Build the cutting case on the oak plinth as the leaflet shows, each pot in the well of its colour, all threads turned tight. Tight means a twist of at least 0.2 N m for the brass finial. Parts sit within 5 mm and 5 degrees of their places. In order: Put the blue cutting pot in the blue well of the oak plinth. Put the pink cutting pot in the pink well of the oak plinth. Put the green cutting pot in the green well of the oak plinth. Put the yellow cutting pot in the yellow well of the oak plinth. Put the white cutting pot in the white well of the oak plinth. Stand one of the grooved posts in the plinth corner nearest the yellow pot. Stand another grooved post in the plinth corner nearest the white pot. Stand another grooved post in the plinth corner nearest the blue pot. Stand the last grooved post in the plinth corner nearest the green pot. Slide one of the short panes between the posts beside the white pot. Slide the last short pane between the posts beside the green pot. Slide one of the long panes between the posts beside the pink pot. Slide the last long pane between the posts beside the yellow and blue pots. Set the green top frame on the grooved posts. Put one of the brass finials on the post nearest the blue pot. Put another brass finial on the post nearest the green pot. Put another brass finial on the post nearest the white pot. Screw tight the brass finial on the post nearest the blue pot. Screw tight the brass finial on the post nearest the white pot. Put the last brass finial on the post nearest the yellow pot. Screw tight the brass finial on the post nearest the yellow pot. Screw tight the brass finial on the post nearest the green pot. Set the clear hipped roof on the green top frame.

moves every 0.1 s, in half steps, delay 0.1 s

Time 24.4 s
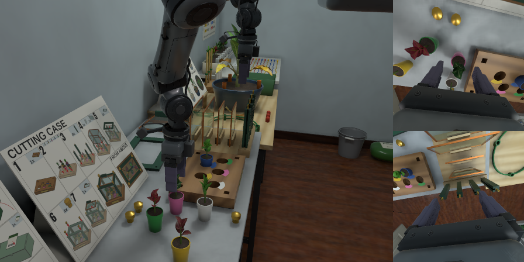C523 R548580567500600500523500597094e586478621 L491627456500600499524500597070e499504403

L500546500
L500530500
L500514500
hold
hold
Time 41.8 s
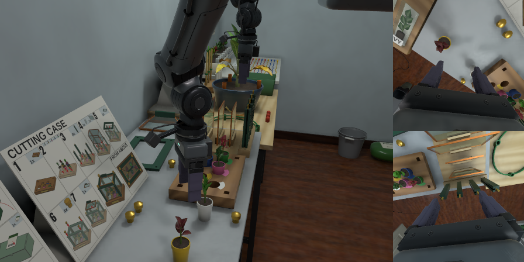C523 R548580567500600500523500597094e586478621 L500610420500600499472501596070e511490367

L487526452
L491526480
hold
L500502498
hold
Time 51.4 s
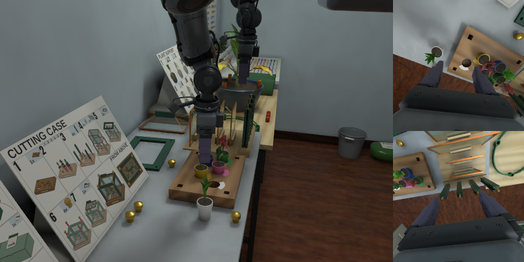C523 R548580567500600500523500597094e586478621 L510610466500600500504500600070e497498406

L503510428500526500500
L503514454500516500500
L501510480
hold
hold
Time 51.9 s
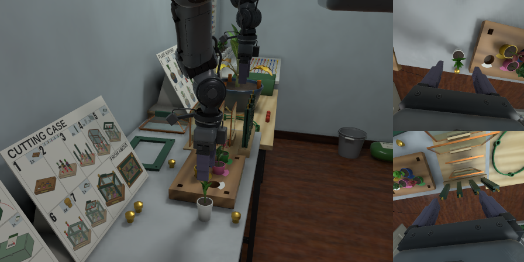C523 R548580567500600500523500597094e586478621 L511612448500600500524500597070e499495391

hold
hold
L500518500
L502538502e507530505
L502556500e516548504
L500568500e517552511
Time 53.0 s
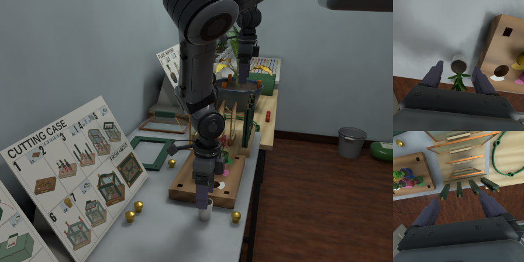C523 R548580567500600500523500597094e586478621 L511633448501600500524500597070e504510396

L500504500
hold
L500500500500500500467
hold
hold
hold
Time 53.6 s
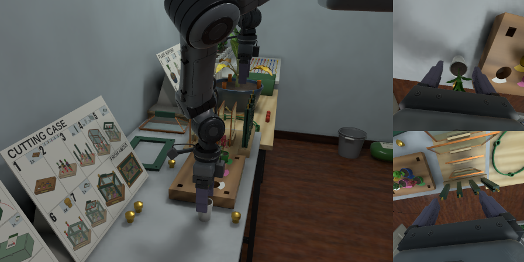C523 R548580567500600500523500597094e586478621 L511635448500600500524500597070e504511397

hold
hold
hold
hold
L500500500500500500494
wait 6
L500482500
L499460504500502500500
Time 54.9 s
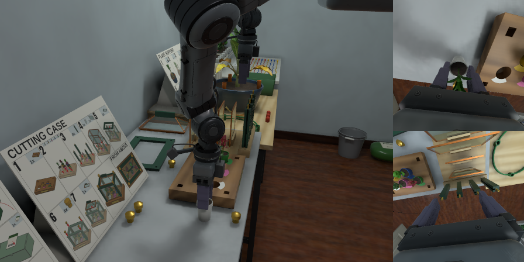C523 R548580567500600500523500597094e586478621 L511635448500600500524500597042e504511397

L501438518500510500500
L509430538500520500500
L516452567500532500500e475478557
L523482590498544500500
L526498599498548500500
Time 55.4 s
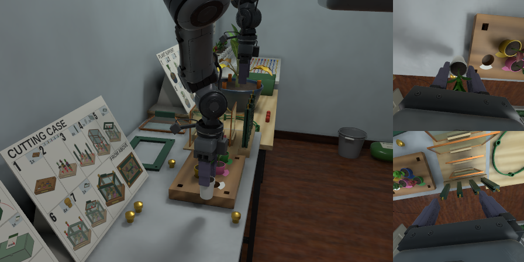C523 R548580566500600500523500597094e586478621 L513621457500600501538500592042e500504400

L524504595500546500500
L516512567500534500500
L510516540500520500500
L504512517502510500500
hold
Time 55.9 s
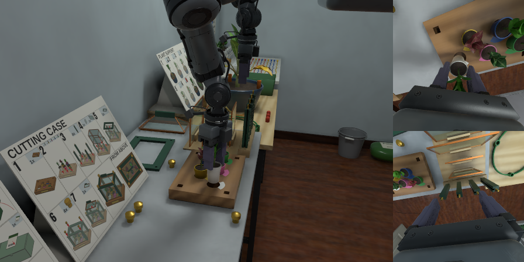C523 R548580567500600500523500597094e586478621 L518623478500600499568500573042e499507423

hold
hold
L502512498
L502524498
L502528498
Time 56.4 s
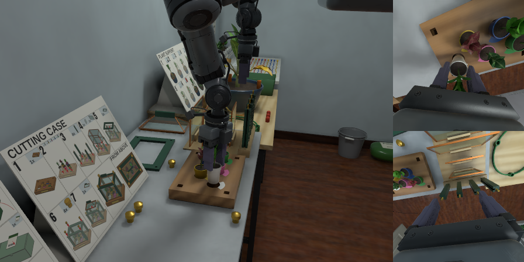C523 R548580567500600500523500597094e586478621 L518624478500600500569500572042e499508423

L500528500
L500528500
L500524500
L500514500
hold
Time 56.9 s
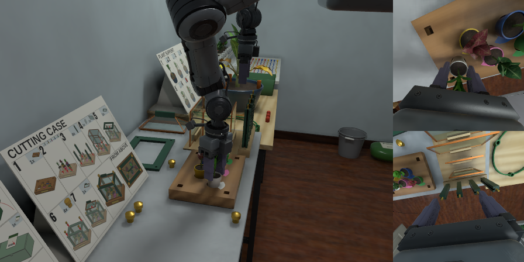C523 R548580567500600500523500597094e586478621 L518632478500600500569500572042e502513425

hold
hold
L500502500500500500516
hold
hold
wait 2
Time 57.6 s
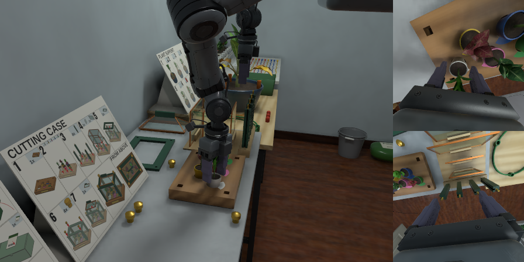C523 R548580567500600500523500597094e586478621 L518633478500600500569500572058e502513425

hold
L500488500
L500472500
L498448500
L500422500e477450491
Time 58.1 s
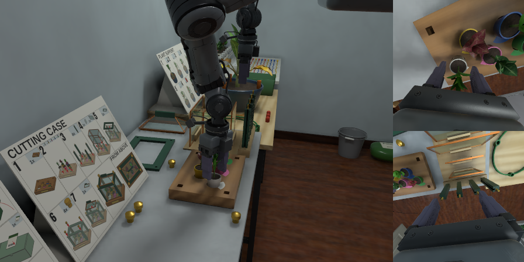C523 R548580567500600500523500597094e586478621 L519628478500600500569500572058e501511424

L496408497
L493404493
L482418473498498500484
L464444446498494500500
L450462426498492498500
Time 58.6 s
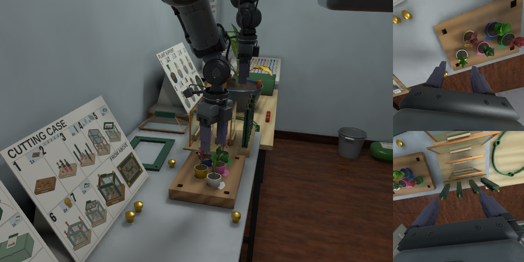C523 R548580567500600500523500597094e586478621 L515605474499600500569500573058e495496417

L445468421500492498500
L445470423500492500500
L445470423500492500500e513460423
R501508492500500500460 L445470421500492500500e517456426
R504520476500502500460 L443470421500492500500e523464427
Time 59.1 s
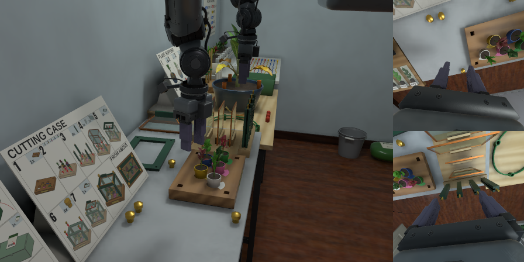C523 R548580567500600500523500597094e586478621 L500596452500600500563500578042e497485394

R509536455500502500460 L445470421498492500500
R514554431 L447470423500492500500
R513556429 L453474434500492500500
R510544445498500500460e444530469 L467482451
R504524470e468518481 L481490475500498500500
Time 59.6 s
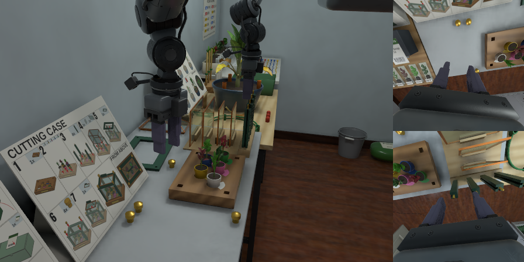C523 R551593551500600500524500597058e572487615 L486588432500600500556500583042e504477375

R501508490500500500500 L491496493500498500500
hold
L500500502
R500500500
R500508498500502500500
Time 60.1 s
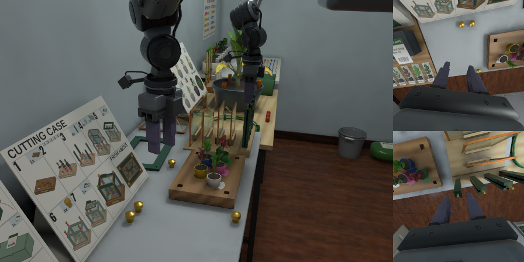C523 R551595549500600500524500597040e567489613 L484587430500600500556500583042e505476373

R500522498
R502536498500502500500
R502550498500502500500
R500552500
R500542500
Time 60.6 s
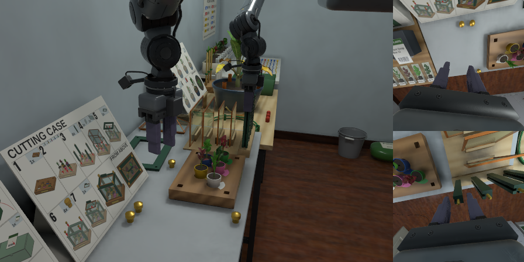C523 R552604549501600500526500597040e567494611 L484587430500600500556500583042e505476373

R500526500
hold
hold
R500500500500500500460
R500500500
hold
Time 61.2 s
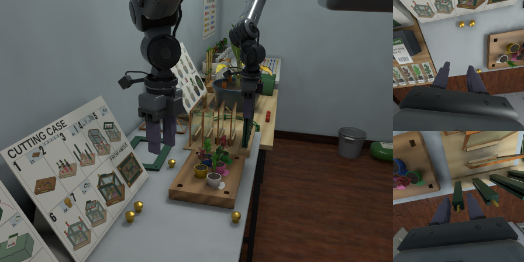C523 R552609549500600500526500597040e566497610 L484587430500600500556500583042e505476373

hold
hold
hold
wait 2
R500482500
R500462500e499474508
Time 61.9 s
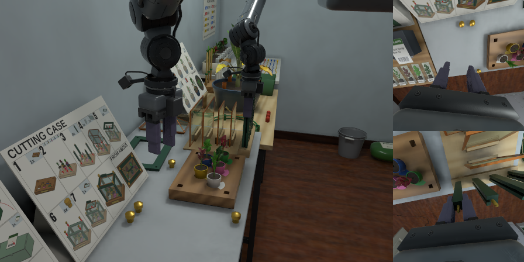C523 R552608549500600500526500597022e566497610 L484587430500600500556500583042e505476373

R498438500500494500500
R500420500500484500500
R500408500500476500500
R497402495500468500500
R481410479500462500500e468446487
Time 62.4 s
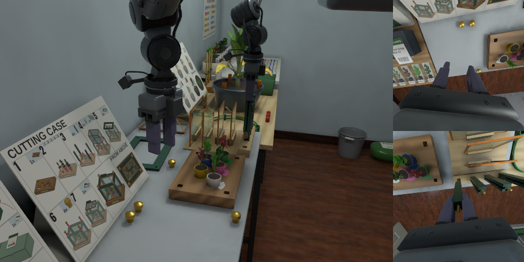C523 R552590549500600499515501599022e568487613 L484587430500600500556500583042e505476373

R466426459500458498500
R449456438500460498500
R438484424500464500500
R435496418500466500500e407492417
R435498418500466500500e412472412
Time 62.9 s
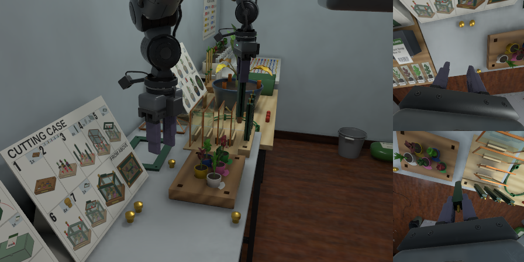C523 R541574536500600500479500598022e550477603 L484587430500600500556500583042e505476373

R435500420500466502500e426474412
R435500420500468502500e439488418
R437498418500468500500
R435498420500466500500
R435500420498466500500
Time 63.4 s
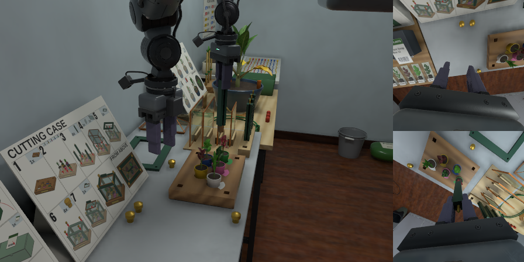C523 R523574513500600500449500586022e531473578 L484587430500600500556500583042e505476373

R435500420498468500500
R435500420500468502500
R437500420500466502500
R437500420500466502500
R437504422500466502500
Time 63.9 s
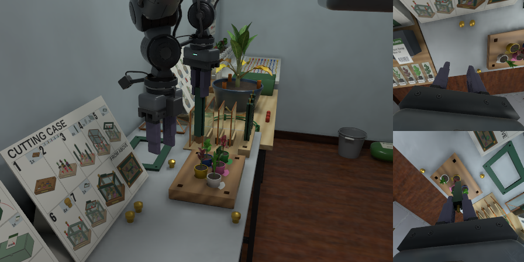C523 R505574490501600500424500565022e522473554 L484587430500600500556500583042e505476373

R449532438500464500500
R464564456500462500500
R483586477500464502500
R495594495500468502500
R500578502498478502500
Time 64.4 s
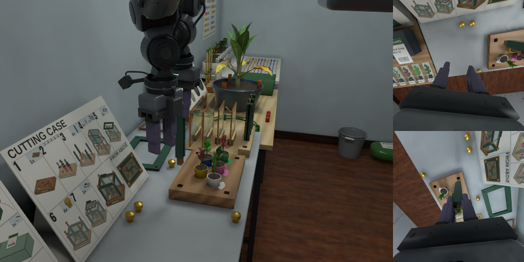C523 R493586475501600501406500535022e521480532 L484587430500600500556500583042e505476373

R502552502498490500500e505542493
R502526502500496500500e504528499
hold
hold
hold
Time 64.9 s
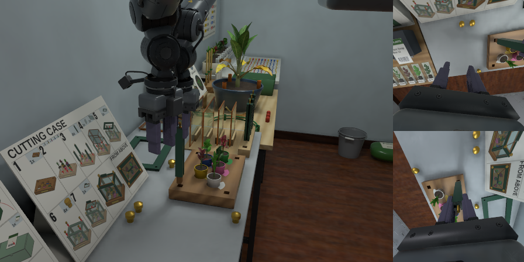C523 R493599476500600500403500524022e522489530 L484587430500600500556500583042e505476373

hold
R500504500
R502508500
R502510498
R502510498500502500500
R502510500
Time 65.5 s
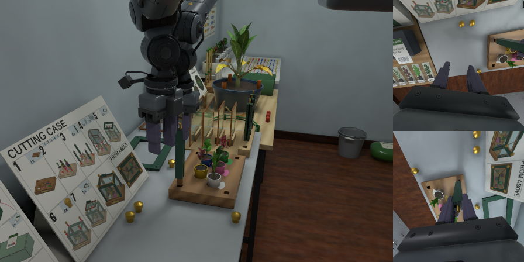C523 R493600475500600500403500524022e523490529 L484587430500600500556500583042e505476373

R500510502
R498510500
R500510500e504516503
R500510500e504520503
R500510502e503518505
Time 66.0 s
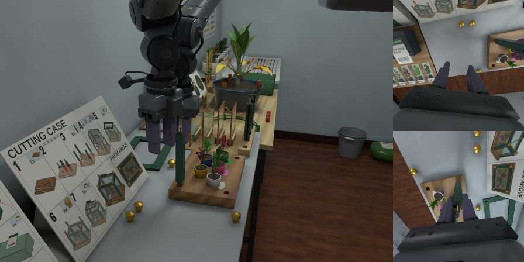C523 R494603475500600500403500525022e523492529 L484587430500600500556500583042e505476373

R500508500e504516503
R500510500e504516501
R500510500e504516499
R500510500e504516499
R500510500
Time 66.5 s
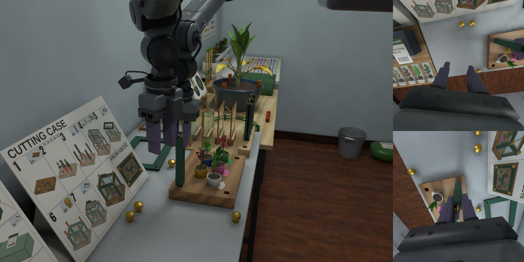C523 R493606476500600500403500525022e525497529 L484587430500600500556500583042e505476373

R500508500
hold
hold
R500502500500500500519
hold
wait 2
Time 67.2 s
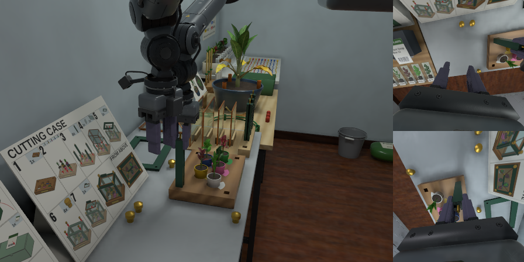C523 R493607476500600500403500525027e525499529 L484587430500600500556500583042e505476373

hold
hold
R500496500
R500480500
R500460500
R503434505
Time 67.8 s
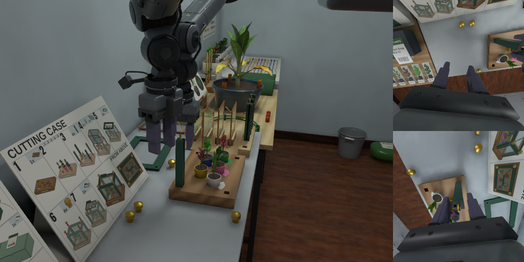C523 R493606475500600500403500525041e525498530 L484587430500600500556500583042e505476373

R510420516
R528444545
R548480572
R560500584
R560504584
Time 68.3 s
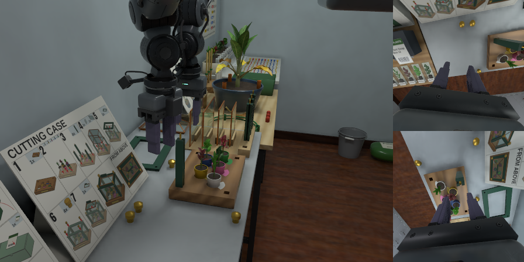C523 R500591485500600500403500525041e522488546 L484587430500600500556500583042e505476373

R558504583
R558504583
R558504585
R558504583
R558504583
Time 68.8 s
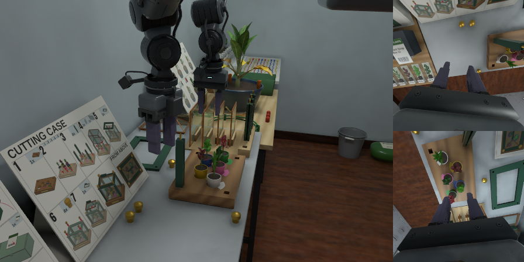C523 R516592508500600500403500525041e529487571 L484587430500600500556500583042e505476373

R560504584
R560504584500498500500
R558504583
R558504583
R558504583e572486571
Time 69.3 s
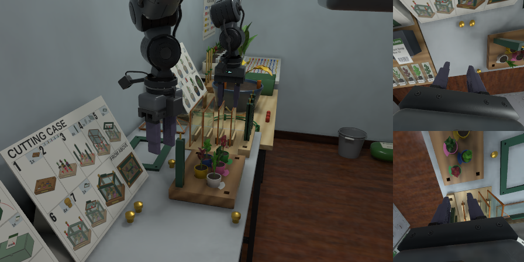C523 R533593532500600500403500524041e543486594 L484587430500600500556500583042e505476373

R558504583e590494576
R558504583e610508575
R559504582
R555504577e617500554
R541502563e600500537
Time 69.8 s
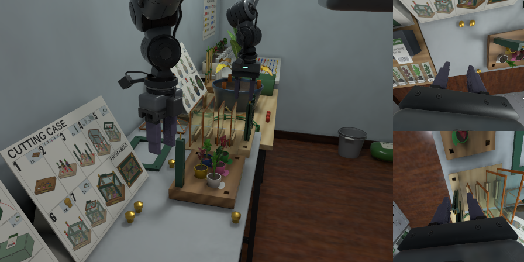C523 R549594555500600500403500524041e570485615 L484587430500600500556500583042e505476373

R530502543
R513502520
hold
R500500500
hold
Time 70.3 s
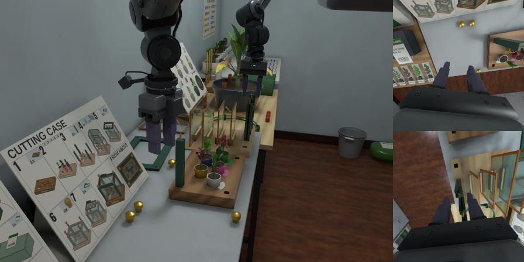C523 R556595565500600500403500524041e586484620 L484587430500600500556500583042e505476373

R500502500
R498514500500502500500
R498528500
R498544500
R498552502
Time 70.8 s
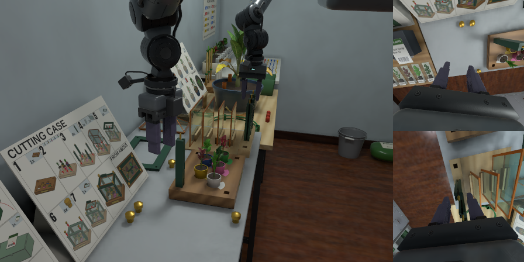C523 R556599565500600500403500525041e584486620 L484587430500600500556500583042e505476373

R500546500
R502534500
R500518500
hold
R500500500500502500500
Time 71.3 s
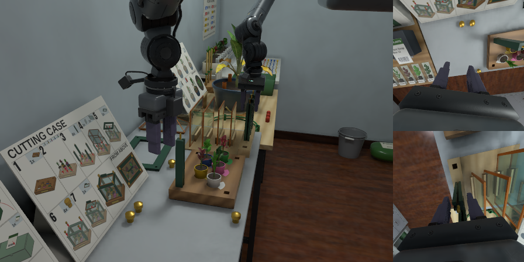C523 R555608565500600500403500525041e581491618 L484587430500600500556500583042e505476373

R502500500500502500460
hold
R500500500
hold
hold
hold
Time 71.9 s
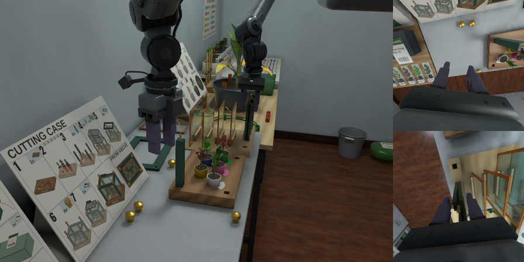C523 R556609565500600500403500526032e581491618 L484587430500600500556500583042e505476373

hold
hold
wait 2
R500480500
R500458500500502500500
R500434500500514500500
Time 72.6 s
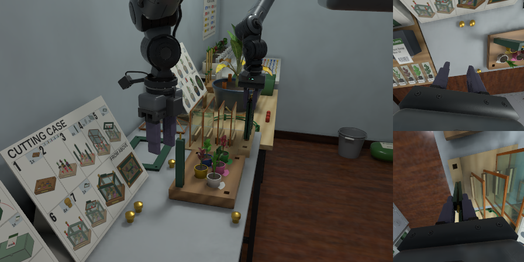C523 R556605565500600500403500526022e582490618 L484587430500600500556500583042e505476373

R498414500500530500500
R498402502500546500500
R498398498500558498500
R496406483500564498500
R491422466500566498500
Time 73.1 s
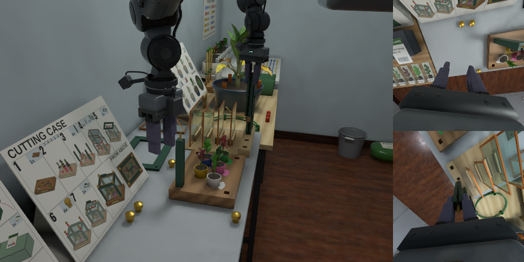C523 R555580564500600499421500561022e590481622 L484587430500600500556500583042e505476373

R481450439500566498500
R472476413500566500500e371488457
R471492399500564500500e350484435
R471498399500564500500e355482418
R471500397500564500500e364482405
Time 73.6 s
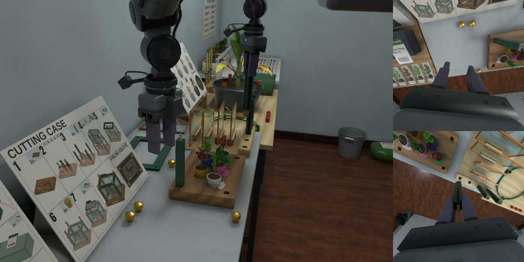C523 R549571543500600500472500596022e565476613 L484587430500600500556500583042e505476373

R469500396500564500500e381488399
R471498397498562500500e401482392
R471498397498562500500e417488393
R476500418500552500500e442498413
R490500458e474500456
